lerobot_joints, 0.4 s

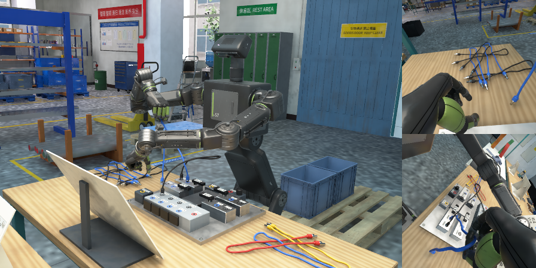R joints 70 48 -44 118 107 -89 -21, 364 -132 293, 0 0 -100, 0 100 0, 0, tips 16 39 106, 20 48 108, 6 45 63, -10 43 56, -22 42 51. L joints 73 7 -75 51 112 -72 -31, 500 -74 120, -47 -12 -87, -26 97 0, 15, tips 15 -26 124, 15 -69 126, 6 -43 74, -10 -40 66, -22 -38 59. Torso joints 452. Base. Camera 1358 1113 612, -69 -69 -23, -71 70 3
{"right_j1.pos": 69.6, "right_j2.pos": 48.4, "right_j3.pos": -43.5, "right_j4.pos": 117.7, "right_j5.pos": 106.9, "right_j6.pos": -89.1, "right_j7.pos": -21.0, "right_grip.pos": 0, "right_thumb_x.pos": 16.3, "right_thumb_y.pos": 38.8, "right_thumb_z.pos": 106.3, "right_index_x.pos": 19.5, "right_index_y.pos": 48.5, "right_index_z.pos": 107.6, "right_middle_x.pos": 6.5, "right_middle_y.pos": 44.8, "right_middle_z.pos": 62.7, "right_ring_x.pos": -10.1, "right_ring_y.pos": 42.9, "right_ring_z.pos": 56.0, "right_little_x.pos": -21.6, "right_little_y.pos": 41.8, "right_little_z.pos": 51.2, "left_j1.pos": 72.5, "left_j2.pos": 6.8, "left_j3.pos": -75.3, "left_j4.pos": 50.7, "left_j5.pos": 112.1, "left_j6.pos": -71.7, "left_j7.pos": -31.0, "left_grip.pos": 16, "left_thumb_x.pos": 14.7, "left_thumb_y.pos": -26.0, "left_thumb_z.pos": 124.3, "left_index_x.pos": 15.3, "left_index_y.pos": -68.7, "left_index_z.pos": 125.9, "left_middle_x.pos": 6.3, "left_middle_y.pos": -43.2, "left_middle_z.pos": 73.7, "left_ring_x.pos": -9.9, "left_ring_y.pos": -40.4, "left_ring_z.pos": 66.1, "left_little_x.pos": -21.6, "left_little_y.pos": -38.4, "left_little_z.pos": 59.0, "t1.pos": 452.5, "forward.pos": 0.0, "left.pos": 0.0, "turn_left.pos": 0.0}

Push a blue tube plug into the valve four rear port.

{"right_j1.pos": 69.7, "right_j2.pos": 48.3, "right_j3.pos": -43.6, "right_j4.pos": 117.7, "right_j5.pos": 107.0, "right_j6.pos": -89.2, "right_j7.pos": -21.0, "right_grip.pos": 0, "right_thumb_x.pos": 18.2, "right_thumb_y.pos": 45.1, "right_thumb_z.pos": 102.9, "right_index_x.pos": 21.5, "right_index_y.pos": 42.1, "right_index_z.pos": 102.7, "right_middle_x.pos": 6.5, "right_middle_y.pos": 44.1, "right_middle_z.pos": 63.4, "right_ring_x.pos": -10.6, "right_ring_y.pos": 42.5, "right_ring_z.pos": 56.1, "right_little_x.pos": -21.1, "right_little_y.pos": 41.8, "right_little_z.pos": 51.1, "left_j1.pos": 69.7, "left_j2.pos": 17.3, "left_j3.pos": -79.1, "left_j4.pos": 76.8, "left_j5.pos": 100.9, "left_j6.pos": -52.5, "left_j7.pos": -8.5, "left_grip.pos": 16, "left_thumb_x.pos": 14.6, "left_thumb_y.pos": -25.5, "left_thumb_z.pos": 124.5, "left_index_x.pos": 15.6, "left_index_y.pos": -67.9, "left_index_z.pos": 125.7, "left_middle_x.pos": 6.2, "left_middle_y.pos": -43.2, "left_middle_z.pos": 73.8, "left_ring_x.pos": -9.9, "left_ring_y.pos": -40.6, "left_ring_z.pos": 66.2, "left_little_x.pos": -21.1, "left_little_y.pos": -38.6, "left_little_z.pos": 58.2, "t1.pos": 452.5, "forward.pos": 0.1, "left.pos": -0.1, "turn_left.pos": 0.0}
